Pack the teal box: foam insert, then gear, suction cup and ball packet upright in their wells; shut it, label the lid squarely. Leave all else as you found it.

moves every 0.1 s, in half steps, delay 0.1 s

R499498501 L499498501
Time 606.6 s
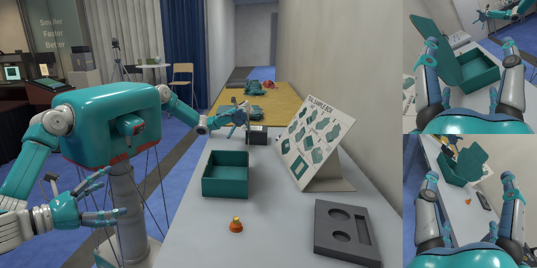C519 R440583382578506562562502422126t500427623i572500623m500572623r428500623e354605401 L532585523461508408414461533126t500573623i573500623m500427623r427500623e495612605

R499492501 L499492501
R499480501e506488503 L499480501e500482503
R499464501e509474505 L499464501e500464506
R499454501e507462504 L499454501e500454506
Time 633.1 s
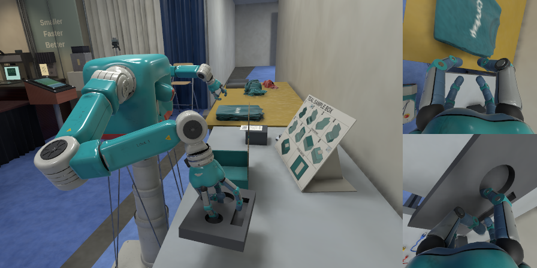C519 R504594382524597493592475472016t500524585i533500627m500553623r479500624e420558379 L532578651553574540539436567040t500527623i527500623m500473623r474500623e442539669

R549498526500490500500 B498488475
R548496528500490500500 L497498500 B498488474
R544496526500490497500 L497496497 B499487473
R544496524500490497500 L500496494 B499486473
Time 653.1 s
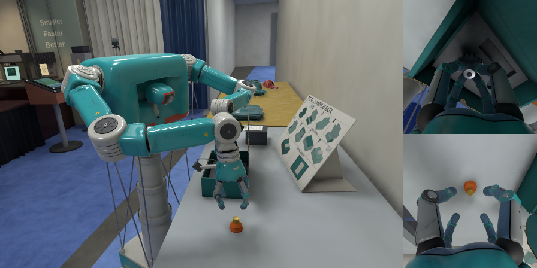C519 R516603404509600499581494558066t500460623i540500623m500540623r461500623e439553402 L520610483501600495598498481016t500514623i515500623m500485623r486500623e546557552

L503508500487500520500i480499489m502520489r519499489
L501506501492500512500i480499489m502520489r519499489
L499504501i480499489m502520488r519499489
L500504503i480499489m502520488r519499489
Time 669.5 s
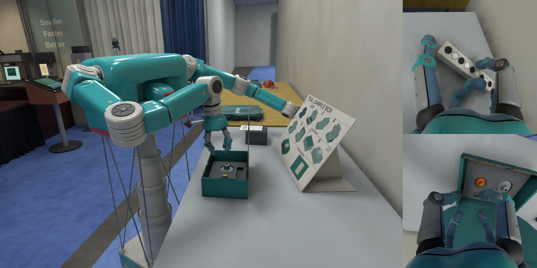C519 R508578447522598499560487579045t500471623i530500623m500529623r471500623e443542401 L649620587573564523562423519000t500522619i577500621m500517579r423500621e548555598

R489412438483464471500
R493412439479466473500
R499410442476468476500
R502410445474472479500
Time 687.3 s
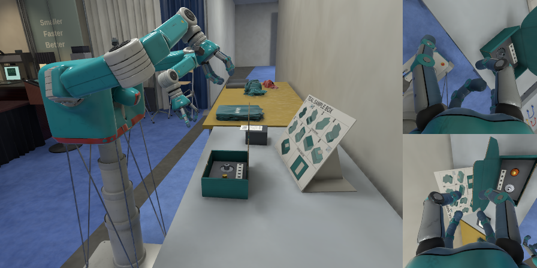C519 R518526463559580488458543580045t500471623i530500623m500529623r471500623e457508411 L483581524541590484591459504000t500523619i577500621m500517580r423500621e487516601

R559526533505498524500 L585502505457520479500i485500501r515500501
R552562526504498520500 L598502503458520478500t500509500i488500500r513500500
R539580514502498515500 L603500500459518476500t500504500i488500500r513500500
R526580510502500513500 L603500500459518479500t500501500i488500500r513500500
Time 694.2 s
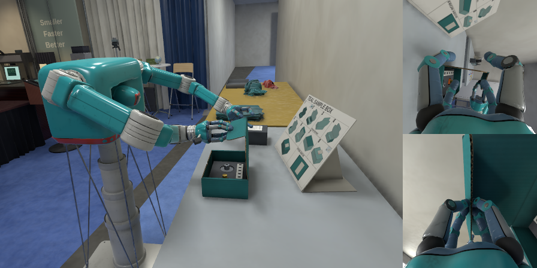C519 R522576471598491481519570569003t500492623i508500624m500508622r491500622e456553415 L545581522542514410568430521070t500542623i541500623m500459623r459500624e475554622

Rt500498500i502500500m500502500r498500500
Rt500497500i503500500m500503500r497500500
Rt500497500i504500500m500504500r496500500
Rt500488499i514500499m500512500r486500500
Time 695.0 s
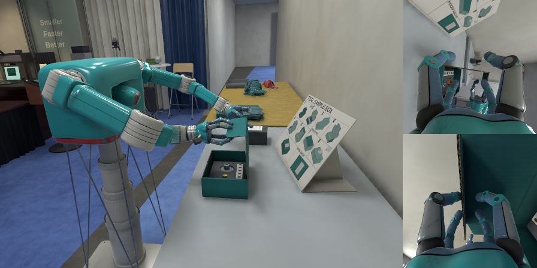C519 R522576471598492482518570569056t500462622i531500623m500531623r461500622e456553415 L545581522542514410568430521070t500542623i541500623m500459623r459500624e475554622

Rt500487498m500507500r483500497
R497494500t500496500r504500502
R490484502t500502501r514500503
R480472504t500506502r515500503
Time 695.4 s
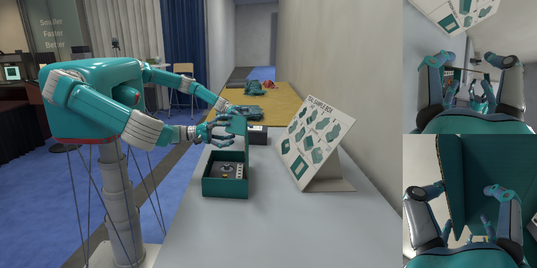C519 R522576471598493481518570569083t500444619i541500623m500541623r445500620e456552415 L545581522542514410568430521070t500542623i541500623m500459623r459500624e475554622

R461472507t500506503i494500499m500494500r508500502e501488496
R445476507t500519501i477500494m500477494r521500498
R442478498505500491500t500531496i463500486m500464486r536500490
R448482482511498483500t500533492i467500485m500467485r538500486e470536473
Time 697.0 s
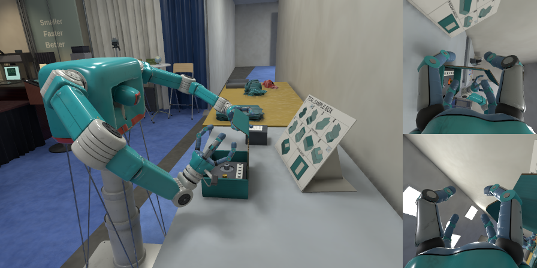C519 R512567423558425533501542591069t500459623i541500623m500541623r458500623e436552391 L545581522542514410568430521070t500542623i541500623m500459623r459500624e475554622

R520510437466460501500
R522512447462464512500
R521514457458470519500
R520516467457478523500
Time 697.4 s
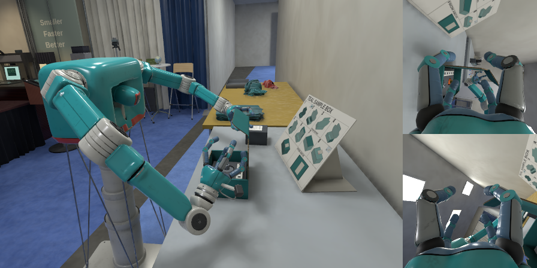C519 R517571412547444568474565572069t500459623i541500623m500541623r458500623e440553395 L545581522542514410568430521070t500542623i541500623m500459623r459500624e475554622

R520516478457486529500
R519518491458494534500
R518518501461502537500
R516520512461508537500
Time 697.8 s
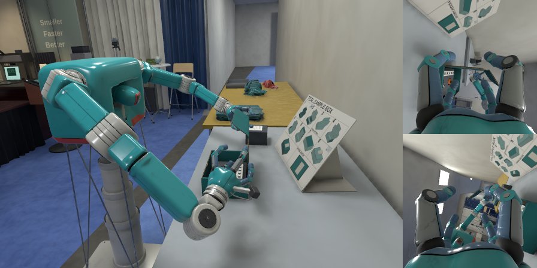C519 R522576410552480583452574548069t500459623i541500623m500541623r458500623e442544393 L545581522542514410568430521070t500542623i541500623m500459623r459500624e475554622

R515522522462514538500
R513520528465516536500
R505510518480510522500
R500502506493504507500
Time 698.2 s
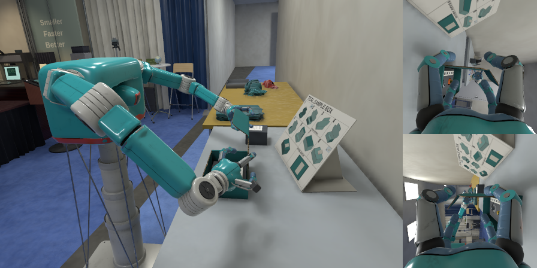C519 R525582415561513579439570536069t500459623i541500623m500541623r458500623e440527389 L545581523542514410568430521070t500542623i541500623m500459623r459500624e475554622

hold
hold
hold
hold
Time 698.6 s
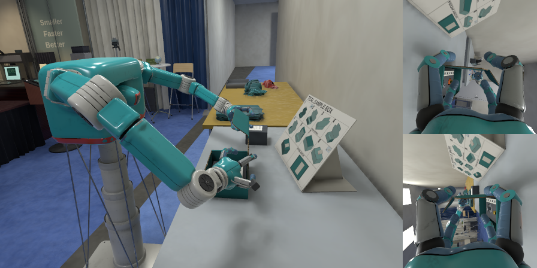C519 R525582415561514578439570536069t500459623i541500623m500541623r458500623e440527389 L545581522542514410568430521070t500542623i541500623m500459623r459500624e475554622

R497496500
hold
R497494500
hold
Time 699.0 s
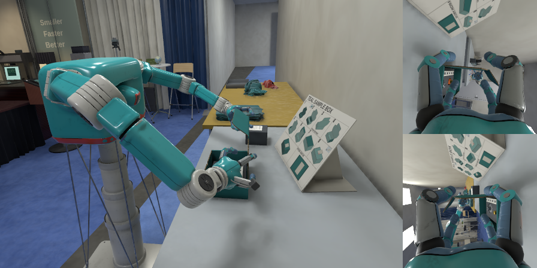C519 R525582415561513578439570536069t500459623i541500623m500541623r458500623e440526389 L545581522542514410568430521070t500542623i541500623m500459623r459500624e475554622

hold
hold
R514504523 L497500473
R529510545 L498504449
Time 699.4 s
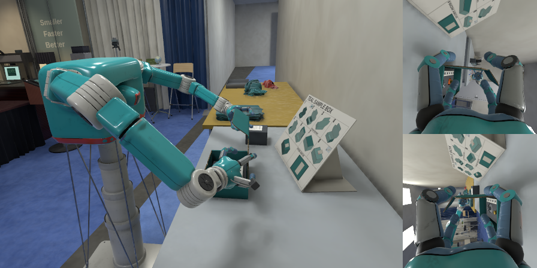C519 R525582415561514578439570536069t500459623i541500623m500541623r458500623e441527389 L545582522542514410568430521070t500542623i541500623m500459623r459500624e475555620

R526508551 L498504443
R513500548 L494500454
R506494546 L488494457
R503496544 L488494459
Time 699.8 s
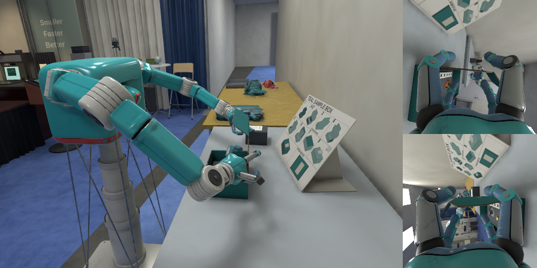C519 R530584426561513578439570536069t500459623i541500623m500541623r458500623e445528392 L544583510542514410568430521070t500542623i541500623m500459623r459500624e477558612

R503498527 L496498475
hold
L497496500
hold
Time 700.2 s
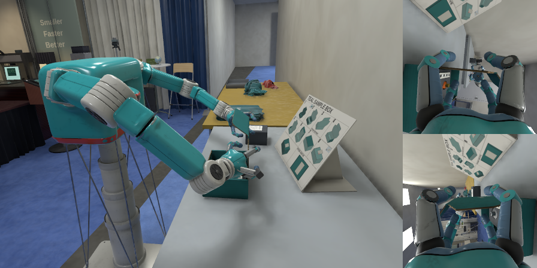C519 R531584431561514578438570536069t500459623i541500623m500541623r458500623e445527393 L544583506542514410568430521070t500542623i541500623m500459623r459500624e478558610

hold
hold
hold
R499498499
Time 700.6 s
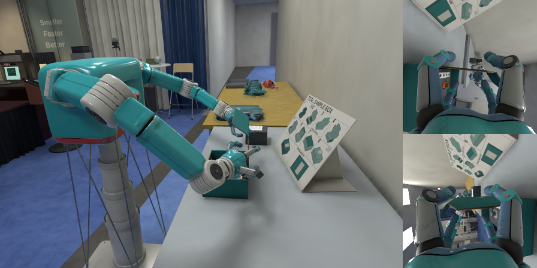C519 R531584431561514578438570536069t500459623i541500623m500541623r458500623e445527393 L543583506542514410568430521070t500542623i541500623m500459623r459500624e478558610

hold
hold
hold
Rt500505500i495500500m500495500r505500500 Lt500495500i495500500m500505500r505500500
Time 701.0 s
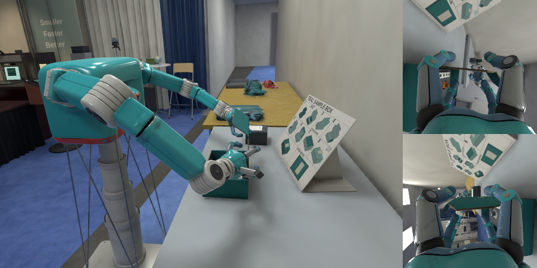C519 R531584430561514578438570536069t500459623i541500623m500541623r458500623e445527393 L543583506542514410568430521070t500542623i541500623m500459623r459500624e478558610

hold
Rt500505500i495500500m500495500r505500500 Lt500494500i495500500m500505500r505500500
Rt500505500i495500500m500495500r505500500 Lt500494500i495500500m500505500r506500500
Rt500505500i495500500m500495500r505500500 Lt500494500i495500500m500505500r506500500
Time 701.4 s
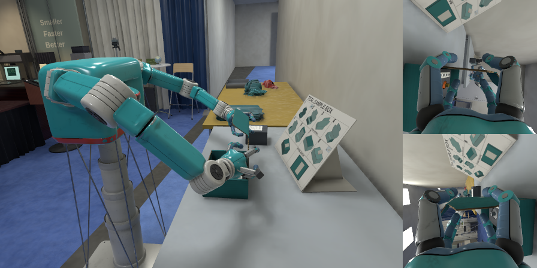C519 R531584430561514578438570536059t500464623i536500623m500536623r463500623e445527393 L543583506542514410568430521058t500535624i536500623m500464623r464500624e478558610

Rt500505500i495500500m500495500r505500500 Lt500494500i495500500m500505500r506500500
Rt500505500i495500500m500495500r505500500 Lt500494500i495500500m500505500r506500500
Rt500505500i495500500m500495500r505500500 Lt500494500i495500500m500505500r506500500
Rt500505500i495500500m500495500r505500500 Lt500494500i495500500m500505500r506500500
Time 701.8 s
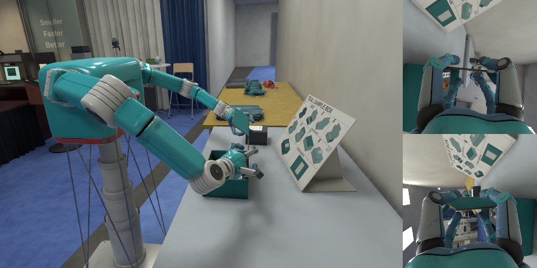C519 R531584430561514578438570536048t500470623i531500623m500531623r468500623e445527393 L543583506542514410568430521047t500529624i531500623m500469623r470500624e478558610

Rt500505500i495500500m500495500r505500500 Lt500494500i495500500m500505500r506500500
Rt500505500i495500500m500495500r505500500 Lt500494500i495500500m500505500r506500500
Rt500505500i495500500m500495500r505500500 Lt500494500i495500500m500505500r506500500
Rt500505500i495500500m500495500r505500500 Lt500494500i495500500m500505500r506500500
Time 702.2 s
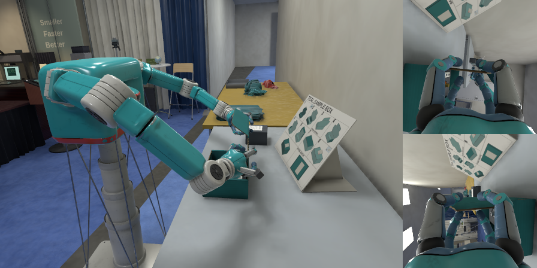C519 R531584430561514578438570536036t500476623i525500623m500526623r474500623e445527393 L543583506542514410568430521034t500522624i526500623m500474623r477500624e478558610

Rt500505500i495500500m500495500r505500500 Lt500494500i495500500m500505500r506500500
Rt500505500i495500500m500495500r505500500 Lt500500499i495500500m500505500r506500499
Rt500505500i495500500m500495500r505500500 Li495500500m500505500r506500499
Rt500505500i495500500m500495500r505500500 Li495500500m500505500r502500500
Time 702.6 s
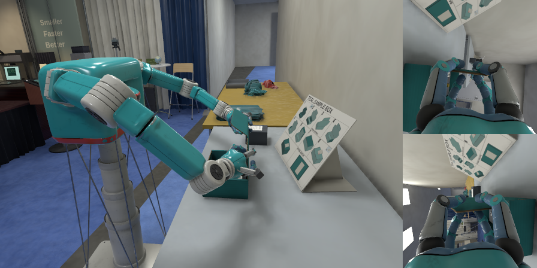C519 R531584430561514578438570536023t500483623i519500623m500520623r480500623e445527393 L543583506542514410568430521024t500518623i520500623m500480623r483500624e478558610

Rt500505500i495500500m500495500r505500500 Li494500500m500505500
Rt500505500i495500500m500495500r505500500 Li500500499m500505500r499500500
Rt500505500i494500500m500495500r505500500 Li501500499m500506499
Rt500505500i494500500m500495500r500500499 Lm500506499
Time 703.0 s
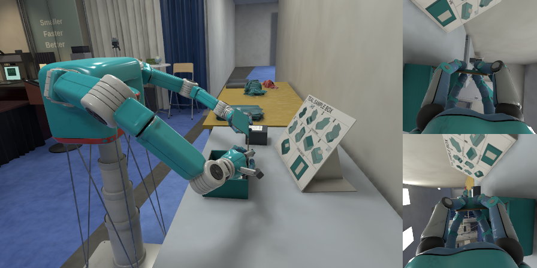C519 R531584430561514578438570536013t500488623i515500623m500515623r484500624e445527393 L543583506542514410568430521021t500519623i517500623m500485623r484500624e478558610

R499498501t500500499i494500500m500495500 Li501500500m500505500
Ri494500499m500499499r499500499 Lm500504500
R499498501t500501499i497500499m500498499r500500501 Lm500504500
Rt500511495i487500492m500487493r512500495 Lt500496498i493500497m500506496r508500496
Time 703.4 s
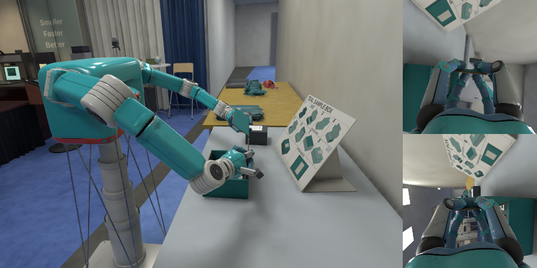C519 R531584430561514578438570536011t500489623i510500624m500513624r484500623e445527393 L543583506542514410568430521016t500520623i519500623m500490623r483500624e478558610

Rt500519490i477500484m500476485r523500487 Lt500487494i481500490m500518488r520500489
Rt500522485i471500476m500468476r529500479 Lt500480489i472500482m500527479r529500481
Rt500520486r526500481 Lt500482490i473500482m500527478r524500483
R496496499500506500500i473500478r524500483 L496494502500494500500t500486491r520500485
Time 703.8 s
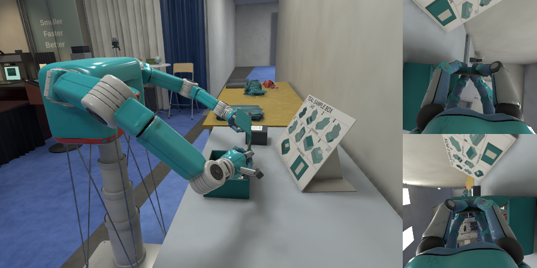C519 R531584431560514579438570535004t500493622i507500622m500511623r490500621e445528393 L543583505542514410568430521006t500513620i513500621m500493621r493500619e478558610

R490496499500514500500t500519487r523500483 L490496502500488500500i476500484r520500485
R484496499499520499500 L485496502500482500500t500487492
R483496501499522499500 L485496502501480499500i477499484r521499484
R483496501500522500500 L485496502501480499500r521499484
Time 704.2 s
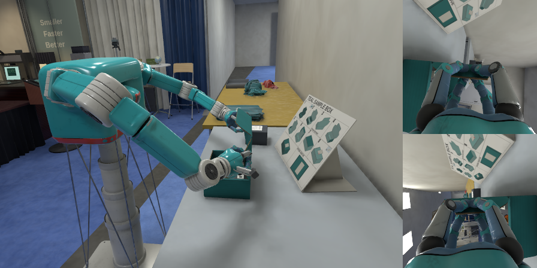C519 R529584432569514571443570542003t500493622i507500622m500510623r490500621e441525389 L541583505551514415566430528004t500512620i512500620m500494621r493500619e474565611

R485496502500524500500 L485498502500482500500
R485496505499524499500 L484498499500482500500e467554489
R485496505500522497500 L484496499501480499500t500488493i477499484r521499483e464554483
R489496503500516500500e475512483 L486496501500484500500i478499484r521499483e472540486
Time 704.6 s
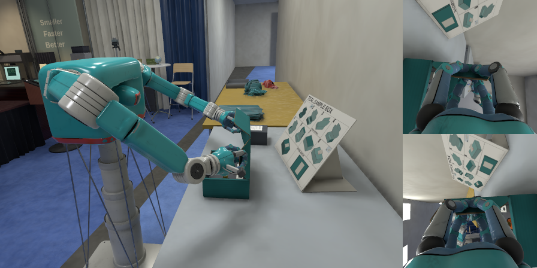C519 R527584433578514561449570550003t500493622i507500622m500510623r490500621e435526385 L539583505560514421562430535004t500512620i512500620m500494621r493500619e468575609

R494496500500510500500e487508491 Li478498485r521498483
Re491504495 L499496501500496500500i478498485r521498483
L500496503i478498485r522498483
Li478498485m500524481r522498483
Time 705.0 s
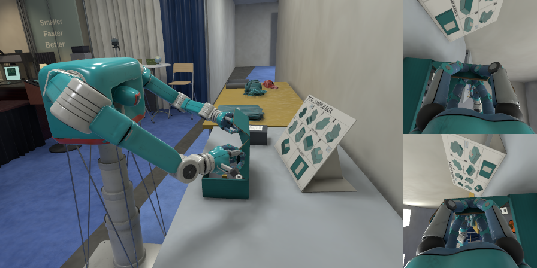C519 R526584434581514556452570553003t500493622i507500622m500510623r490500621e433527383 L538583505564514424560430538004t500512620i512500620m500494621r494500619e466577608

Li478498485r522498483
R496494499500506500500 L497496500500496500500i478497484m499525479r522498482
R492494503500514500500 L490496496500488500500i478497484r522498482
R488494508501520499500 L484496494500482500500t500489493i478497485m499524480r522497482
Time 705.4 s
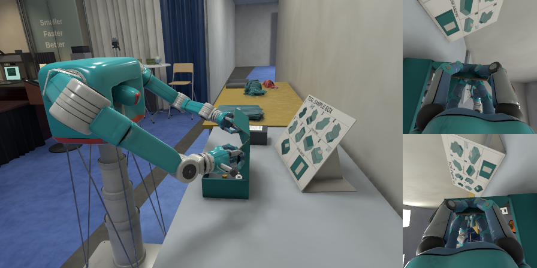C519 R526584434583514554453570554003t500493622i507500622m500510622r490500621e432528383 L537583504565514426560430540004t500512620i512500620m500494621r494500619e465580607

R488494510500522497500 L484496494501482499500i478497485m499525479r520500485
R491494513499522499500 L487496491501482499500i478497485m499525479r520500484
R493494513500522500500 L488496489500482500500i479497486m499525480r521500484
R492494515501520499500m501471477r522500484e516496509 L487496488500482500500i479496486m499524481r520500485
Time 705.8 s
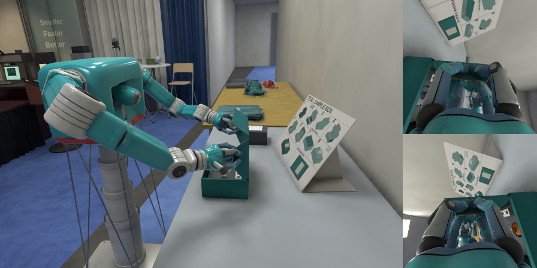C519 R524584436590514541462570560002t500494622i506500622m500509622r491500621e431530382 L535583503575514435554430547003t500511619i511500620m500494621r494500619e459587600

R492494515500520500500t501513492i480500486m502478484r515501490e517496511 L485496486500482500500t500490494i480496486m499524481e470532456
R495494520500526500500m502478484e522504515 L485496484500478500500i479496485m500524480
R495494526501532499500t501515490i477500483m502475481r518501488e532514524 L483494477500472500500i479496485
R496496531501536499500t501517488i475500480m502473479r520500486e544520535 L485496472500470500500i480496486m500525479
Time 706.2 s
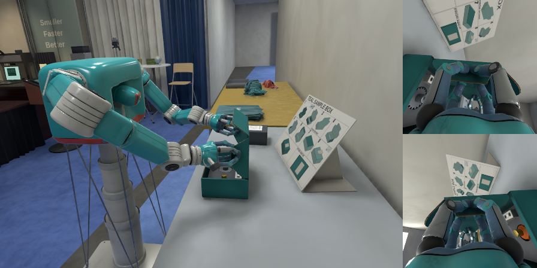C519 R522584439597513520476570567002t500494622i507500622m500509622r491500620e436530385 L533583500586514451544430557002t500510619i511500620m500494621r494500619e452593588

R500496535500538500500t501518488i474500479m502472478r521500485 L487494467501468499500t500491495i480496486
R501496531500528500500m502472478 L489494471499476499500i480496486
R501494520500512500500t501518488m502472478 L492494482499490499500i480496486r520500484
R499494513t501517488m502472478 Li480496487m500526478
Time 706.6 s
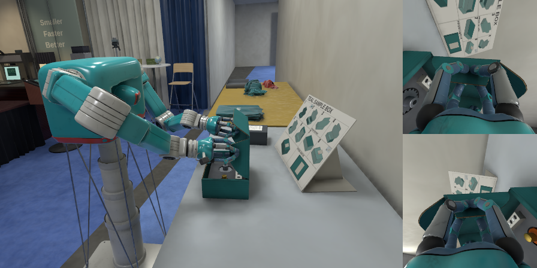C519 R523585442599514499491570570001t500494622i507500622m500509622r491500620e443534391 L532583497594514468532430563002t500510619i511500620m500494621r494500619e446595575

Rt501517487m502472477 Lt500492496i480496487r521500484
Rt501517487m502472477 Li480496487
Rt500509494i485500490m501484490r511500493 Lt500496498i489498494m500515490r511500492
Rt500500501i499500500m500499500r501500500 Lt500500499i499500500m500501500r501500500
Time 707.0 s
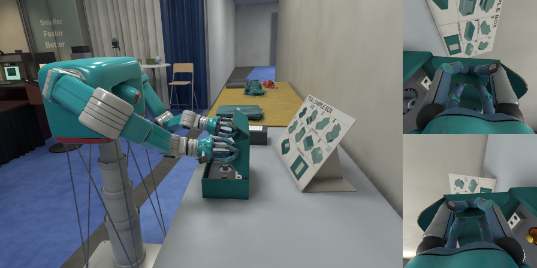C519 R523585442599514498491571570001t500494621i507500622m500509622r491500620e443534392 L532583497594514468532430563003t500510619i511500620m500494621r494500619e446595575

Rt500499500i501500500m500501500r499500500 Lt500501500i501500500m500499500r499500500
Rt500498500i503500500m500502500r497500500 Lt500503500i503500500m500498499r497500500
Rt500497499i504500499m500503499r497500499 Lt500503500i504500500m500497499r497500500
Rt500490500i510500500m500508499r491500500 Lt500510501i510500501m500487500r489500501
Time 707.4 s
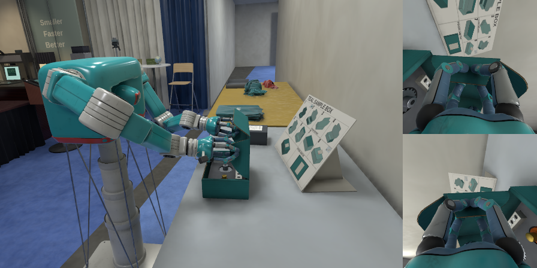C519 R523585443599514499490570570007t500491622i509500622m500511623r489500621e443534392 L532583497594514468533430563008t500513620i513500620m500492622r491500619e446595575

Rt500479500i520500500m500519499r481500501 Lt500523503i522500502m500476501r479500503
Rt500473499i531500499m500524500r474500502 Lt500534502i528500502m500470502r471500503
Rt500465497i539500497m500528501r470500502 Lt500543498i536500500m500468501r468500502
Rt500469498i542500494m500526501r472500501 L499498499t500527499i533500498m500476501r475500501
